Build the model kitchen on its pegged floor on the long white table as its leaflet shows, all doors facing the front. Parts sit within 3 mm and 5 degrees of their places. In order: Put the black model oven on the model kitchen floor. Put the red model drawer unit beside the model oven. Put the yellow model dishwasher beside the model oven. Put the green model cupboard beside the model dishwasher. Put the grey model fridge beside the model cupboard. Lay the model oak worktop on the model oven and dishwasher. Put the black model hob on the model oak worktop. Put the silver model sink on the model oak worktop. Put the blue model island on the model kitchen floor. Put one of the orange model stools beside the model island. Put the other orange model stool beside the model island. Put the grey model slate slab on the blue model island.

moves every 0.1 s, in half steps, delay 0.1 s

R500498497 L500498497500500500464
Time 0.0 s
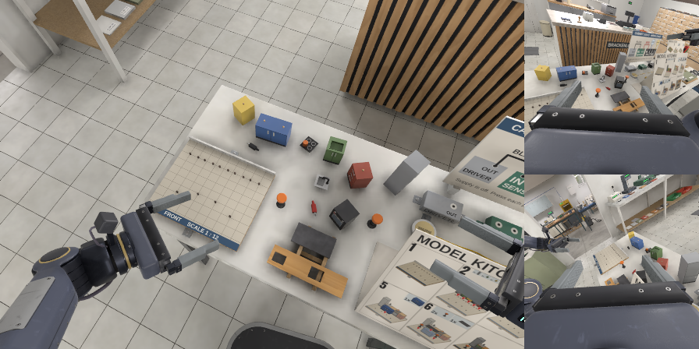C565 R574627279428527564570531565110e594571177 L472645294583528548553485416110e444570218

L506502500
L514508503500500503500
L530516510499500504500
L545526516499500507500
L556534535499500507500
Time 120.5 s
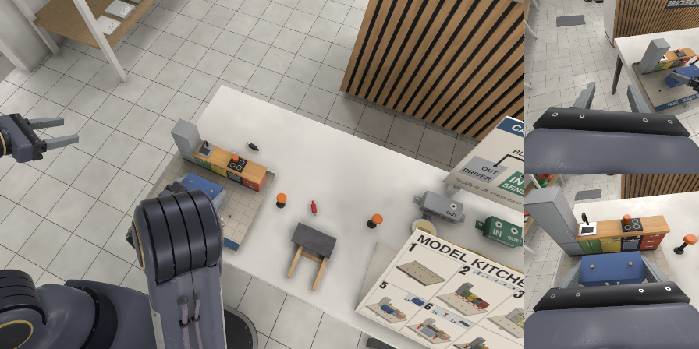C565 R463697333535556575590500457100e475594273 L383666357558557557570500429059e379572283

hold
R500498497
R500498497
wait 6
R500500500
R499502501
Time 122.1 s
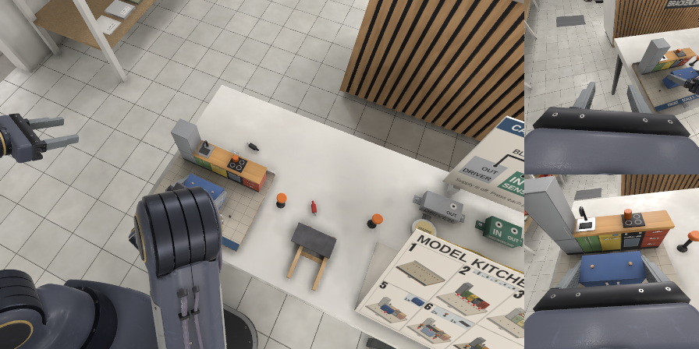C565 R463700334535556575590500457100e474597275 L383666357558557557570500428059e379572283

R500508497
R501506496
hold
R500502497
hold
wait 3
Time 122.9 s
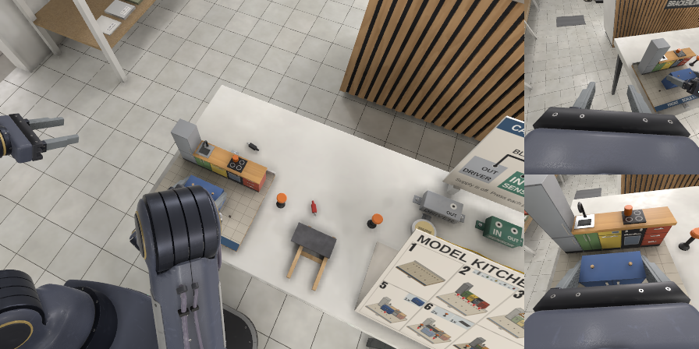C565 R463702334536556575590500457100e474598276 L383666357558557557570500428059e379572283

R500498497
hold
hold
hold
R501498499500500500510
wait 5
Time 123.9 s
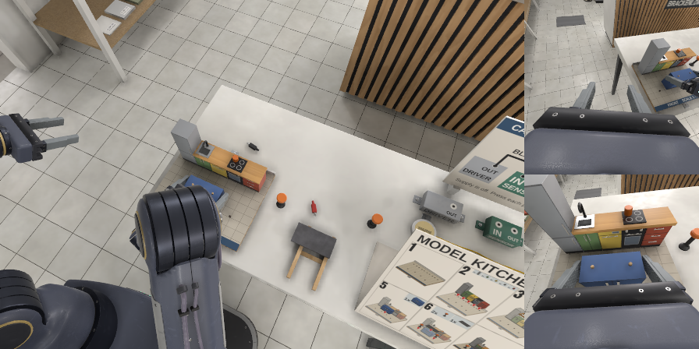C565 R463702334536556575590500457110e474598276 L383666357558557557570500429059e379572283

R500496494
R498488490
R497474483
R495450473500502500500
R514440466500506500500
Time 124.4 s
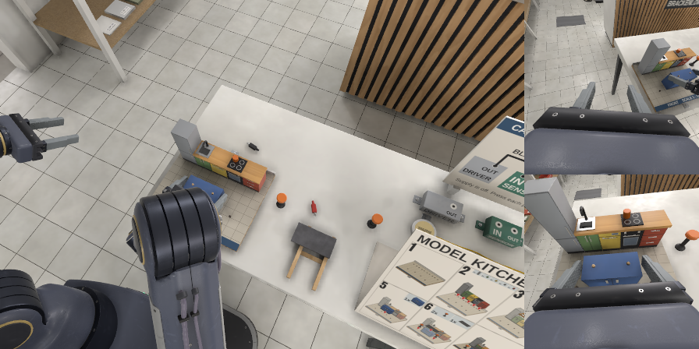C565 R462698332536556574590500457110e474596275 L383666357558557557570500428059e379572283

R558448467500514500500
R597466469500520500500
R614482475499524501500
R616488479499524501500
R617492480499524501500
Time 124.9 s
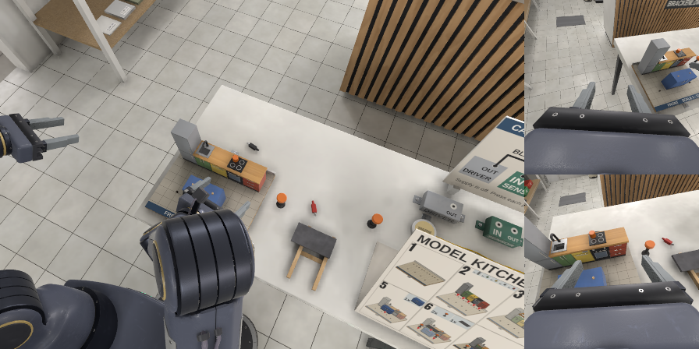C565 R482688324546557568582500443110e484586264 L383666357559557557570500428059e379572283

R616494482500524500500
R614494480500522500500
R616494482499522501500
R617496480499524501500
R614496480500524500500
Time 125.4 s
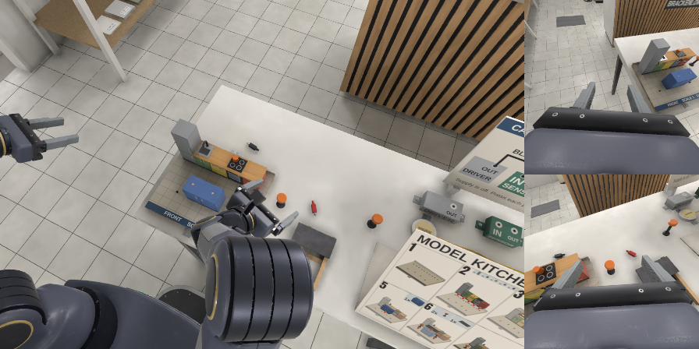C565 R513686320559558556569500427110e499583257 L383666357559557557570500428059e379572283

R614494480500524500500
R613496482499522501500
R614500480499522501500e528504485
R614506480500524500500
R610512482500522500500
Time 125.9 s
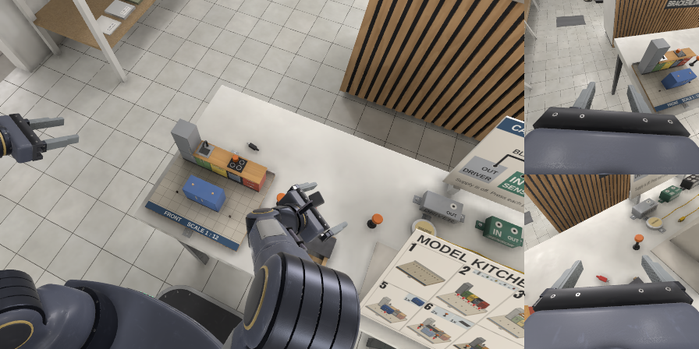C565 R544686315569559542552500414110e509584251 L383666357558557557570500428059e379572283

R606520480499522501500
R590526482499518501500
R572530486500514500500
R555530489500512500500
R538526492501508501500
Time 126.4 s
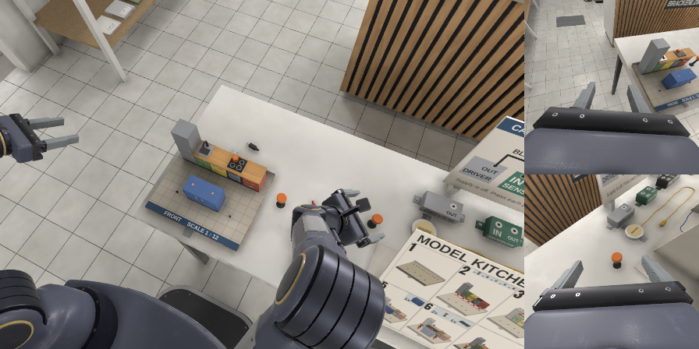C565 R568693311574560529536500407110e517590254 L383666357558557557570500428059e379572283

R523518494501504501500
R513512496500502500500
hold
hold
hold
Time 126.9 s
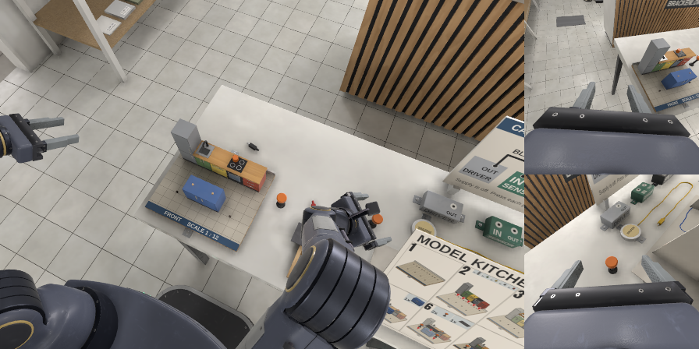C565 R573697310575561526533500406110e520594257 L383666357558557557570500428059e379572283

R500498497
R500498497
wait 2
R503504500501500499460
R509512503500500500460
R516524504500500500460
R520530505
R517526505500500500460
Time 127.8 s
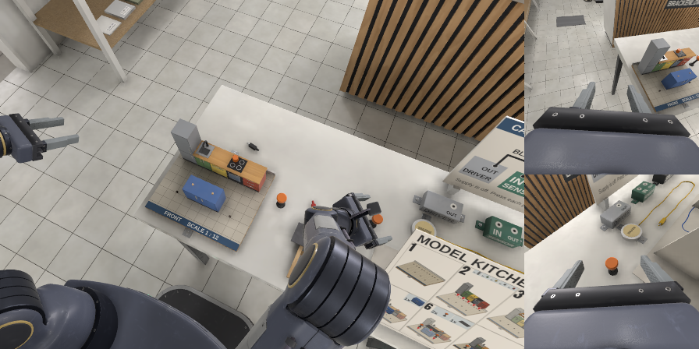C565 R575700311575560526533500406098e521596258 L383666357558557557570500428059e379572283

R513520504500500500462
R510514501
R506508500
R503502500
hold
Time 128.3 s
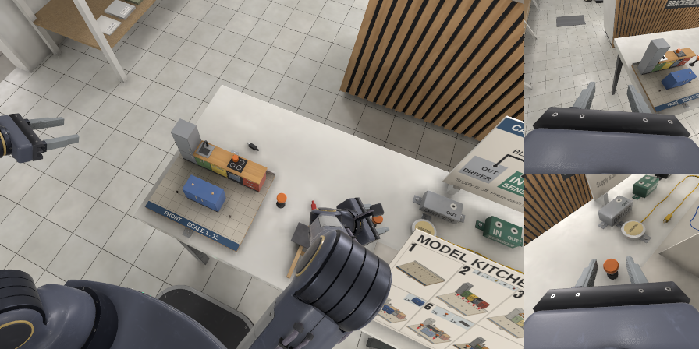C565 R578705312575560526533500406046e523601261 L383666357558557557570500428059e379572283

hold
R499498499
hold
hold
R500498497500500500470
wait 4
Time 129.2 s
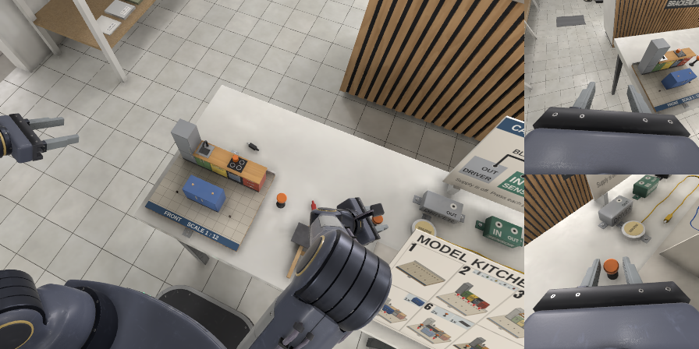C565 R578705312575560526533500406033e523601261 L383666357558557557570500428059e379572283

hold
R500496500
R500488500
R496476499
R482458499500498500500
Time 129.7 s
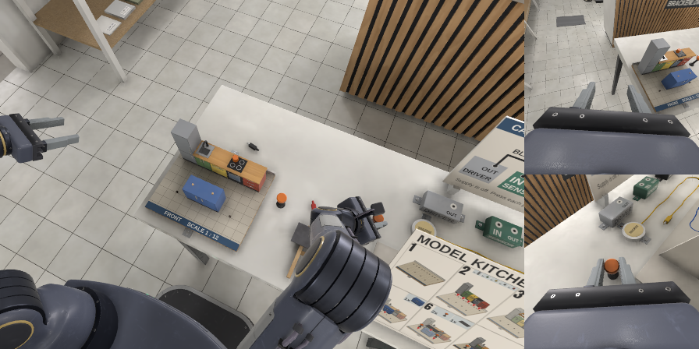C565 R578704313575560526533500406026e523600261 L383666357558557557570500428059e379572283

R462446499500496500500
R432454501500492500500
R407468504500488500500e462466491
R393482504500486500500e458472501
R390492504500486500500
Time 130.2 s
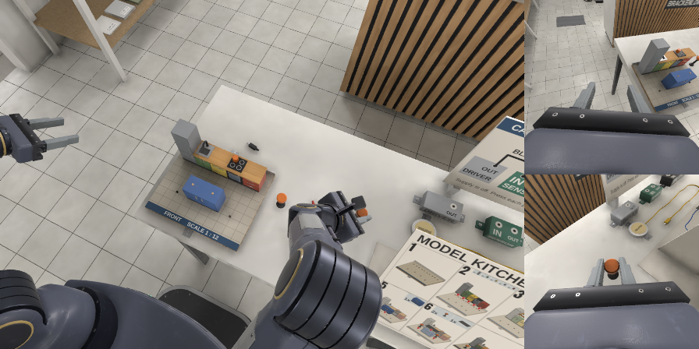C565 R562693313573560532540500408026e516591256 L383666357558557557570500429059e379572283

R393498504500488500500
R388498506500486500500
R388500506500486500500
R390500504500486500500
R393500504500486500500
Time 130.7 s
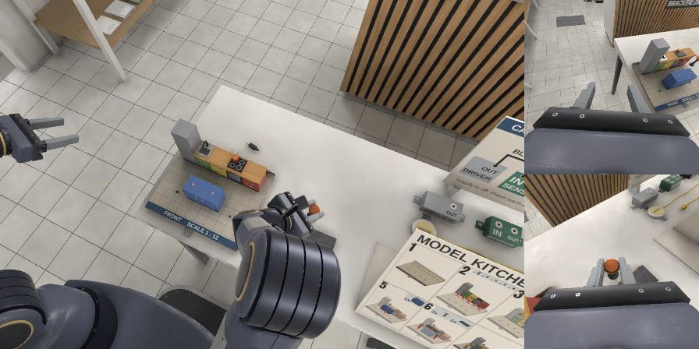C565 R532693315569560541551500414026e506587258 L383666357558557557570500429059e379572283

R393500504500486500500
R391500503501486501500
R390500504501486501500
R393500504500486500500
R395502504500488500500
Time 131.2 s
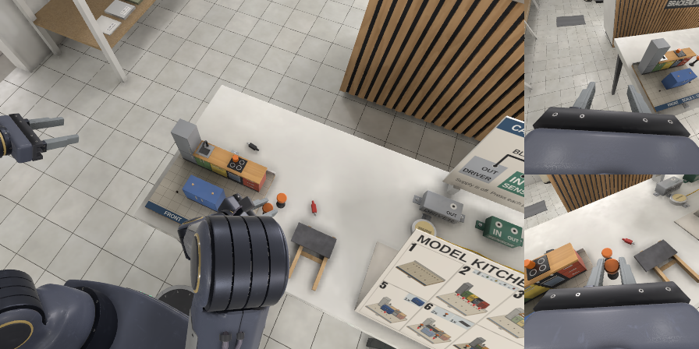C565 R502693317562560550562500422026e494587264 L383666357558557557570500429059e379572283

R405506503500488500500
R421510501500490500500
R441518501499492501500
R460522501499494501500
R479522499
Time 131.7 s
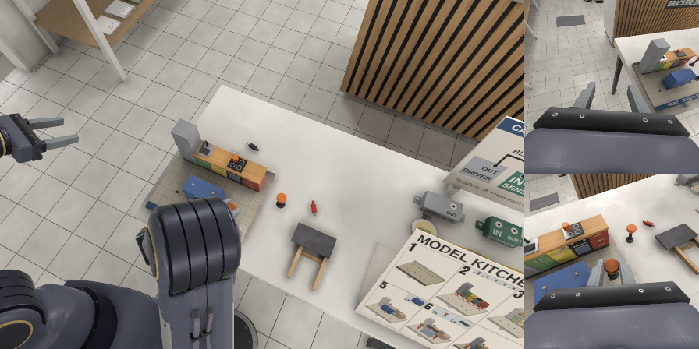C565 R481696318558561555569500428026e481590270 L383666357558557557570500429059e379572283

R493514499
R501508499
hold
hold
hold
hold
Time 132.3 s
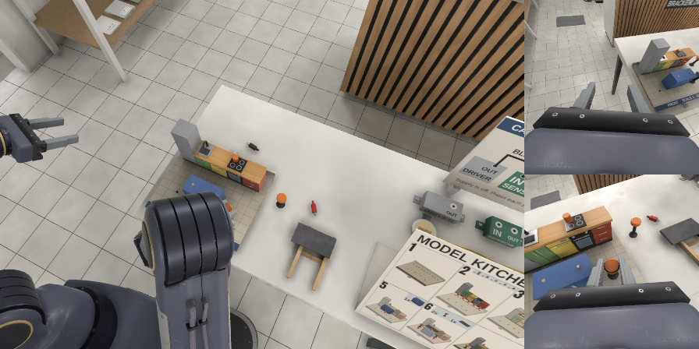C565 R479699318557561555570500428026e478593272 L383666357558557557570500428059e379572283

hold
hold
R500498497
hold
R501498496
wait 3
R501500499
R503504500
R504504501
R504504499
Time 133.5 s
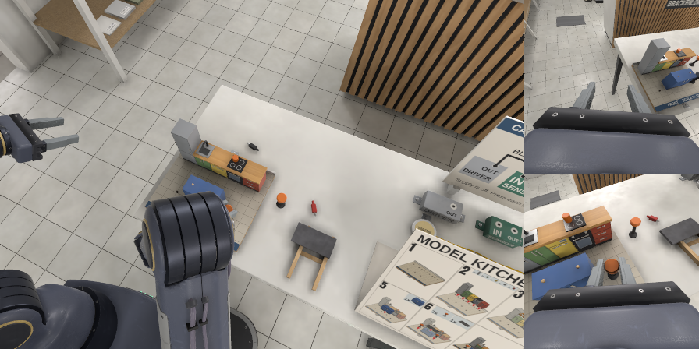C565 R480699318557561555570500428026e478593273 L383666357558557557570500428059e379572283

R501504496
R500506497
R500508497
R501508499
R501508499
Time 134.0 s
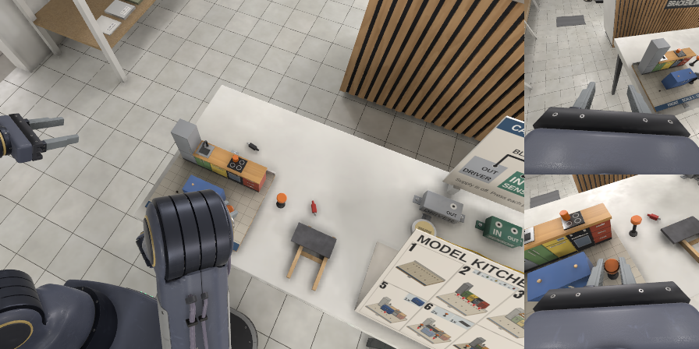C565 R480701318557561555570500428026e478595274 L383666357558557557570500428059e379572283

R501506499
R501504496
hold
R503502497500500500500
hold
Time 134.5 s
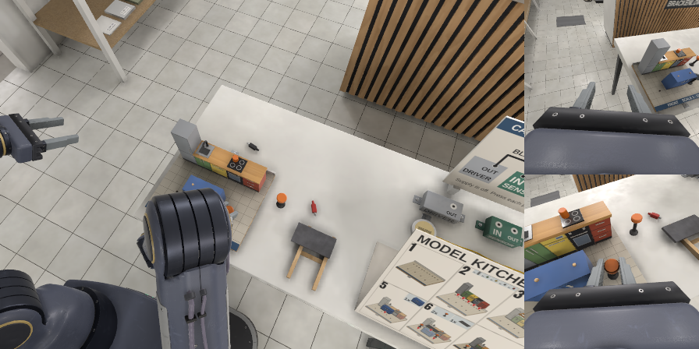C565 R480702318557560556570500428026e477596275 L383666357558557557570500429059e379572283

hold
hold
R501498499
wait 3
R500500497501500499514
hold
hold
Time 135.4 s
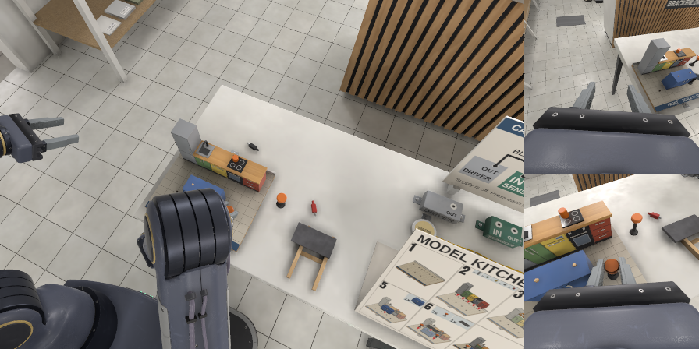C565 R480702318557560555570500428026e477596275 L383666357558557557570500428059e379572283

hold
hold
hold
R497496497
R494490494
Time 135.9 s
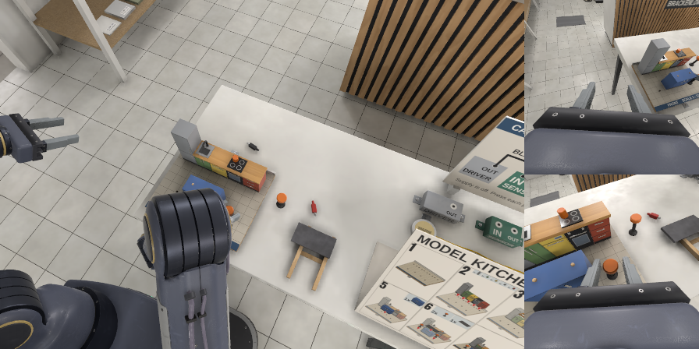C565 R480702318558560555569500428040e477596275 L383666357558557557570500428059e379572283

R491480489
R493464482
R511460486501498501500
R552474501500494500500
R585492516501494499500
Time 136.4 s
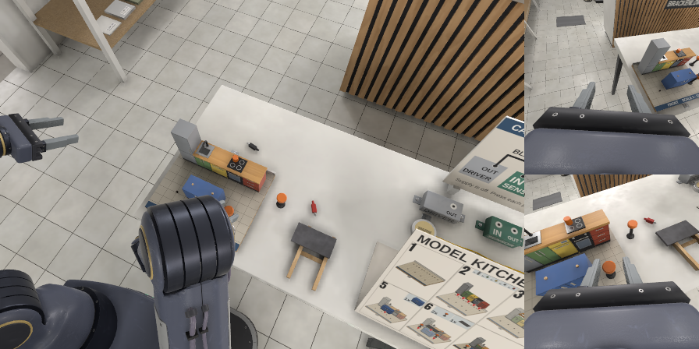C565 R481695316556560557571500429040e479591270 L383666357559557557570500428059e379572283

R594502521501494499500
R587504520501494499500
R578504517501494499500
R561506515
R550504512500496500500
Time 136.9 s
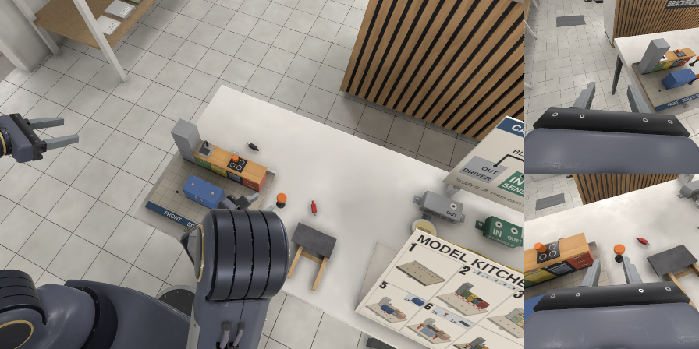C565 R503696321554559560574500433040e494589266 L383666357559557557570500428059e379572283

R538502509
R526500505
R514500503503498500500
hold
R503500497500500500500
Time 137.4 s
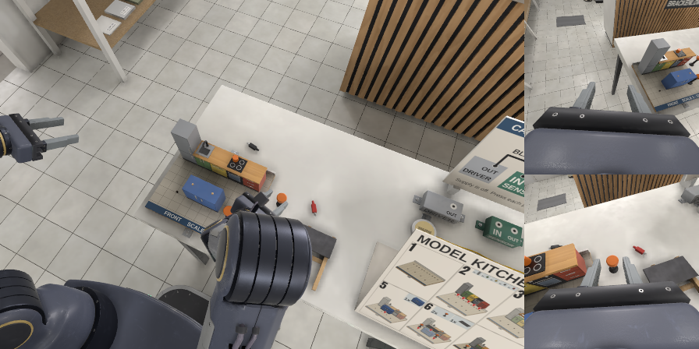C565 R511697324553559562576500435040e500590265 L383666357558557557570500428059e379572283

hold
R500498497
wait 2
R503506503500500500506
R507512507
R513522513
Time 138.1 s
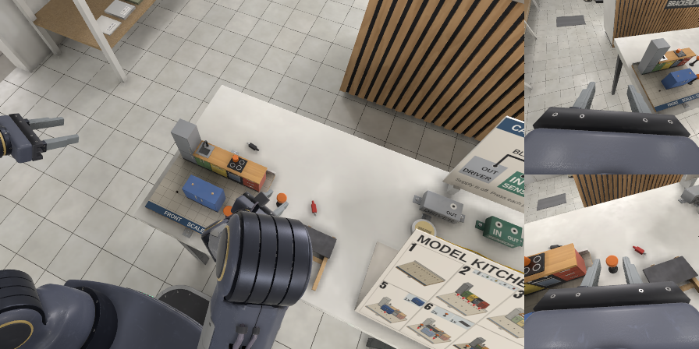C565 R511698324553559561576500435040e500591266 L383666357558557557570500428059e379572283

R516528515
R514526517
R513520513
R507512507
R503506503
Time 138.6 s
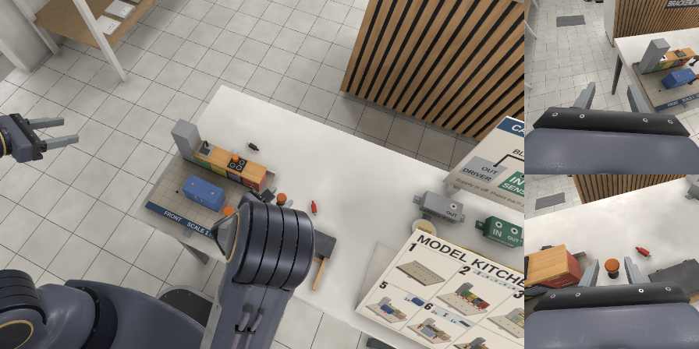C565 R514704328553559561576500435046e502596271 L383666357558557557570500429059e379572283

R503504500
hold
hold
R500498497
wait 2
R500498497500500500470
hold
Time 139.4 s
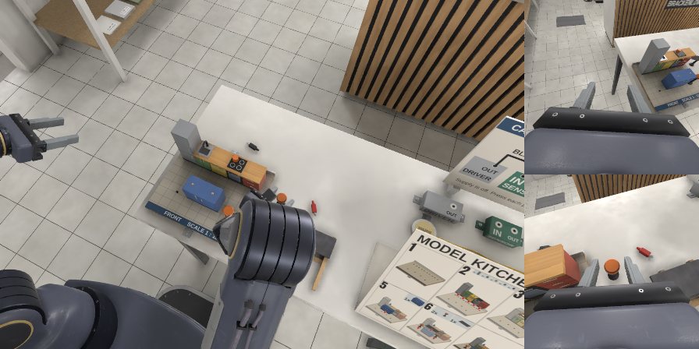C565 R515705329553559561576500435046e503598271 L383666357558557557570500428059e379572283

hold
hold
hold
hold
R501492499
R500482497
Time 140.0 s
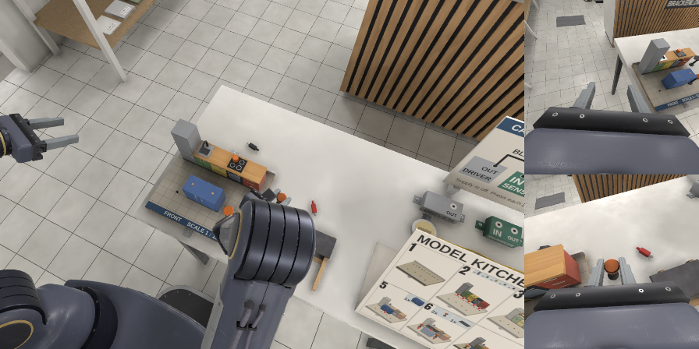C565 R515705329553559561576500435026e502597271 L383666357558557557570500428059e379572283

R500462497
R499436499
R489414500500498500500
R476404502500496500500e479436430
R453404505500492500500e472442434
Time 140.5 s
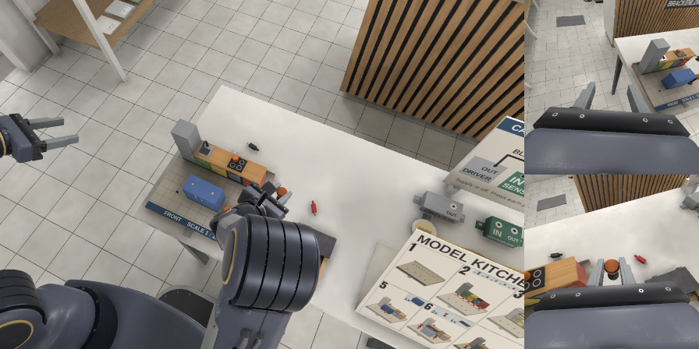C565 R514693329552559561576500435026e501588262 L383666357558557557570500428059e379572283

R428418505500488500500e471456447
R408444508500484500500e469474472
R395468510500482500500e465488493
R388484511501482501500e461498509
R386494511501480501500
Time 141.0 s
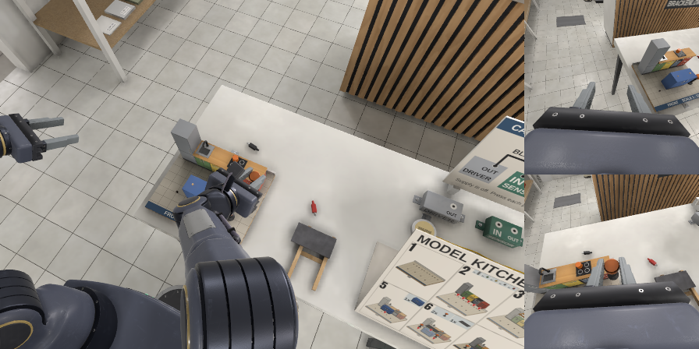C565 R494674331545559567583500445026e493578251 L383666357558557557570500429059e379572284

R386498511500480500500
R384500510500480500500
R388504508500482500500
R387510510501480501500
R393526510501482501500
